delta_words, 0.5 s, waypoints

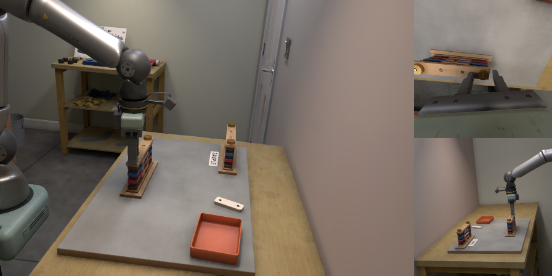R -153 378 770, 0 100 0, 11 0 -99, 44. Base. Camera 501, 3 38 93, 100 -8 0

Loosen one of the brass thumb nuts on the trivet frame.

R right 0 ccw 2 close 26 B500500500
